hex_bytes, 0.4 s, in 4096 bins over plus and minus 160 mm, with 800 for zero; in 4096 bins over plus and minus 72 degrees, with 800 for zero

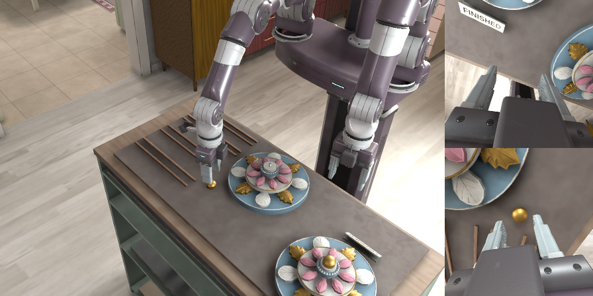R -32 899 917, 1 100 1, -40 2 -92, 45. L 316 800 797, 0 100 0, -84 0 55, 67. Base. Camera 1834, 0 66 75, 100 0 0

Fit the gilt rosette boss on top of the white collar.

7F67FE8138077FE7FB85C80080080080080080049F800800800
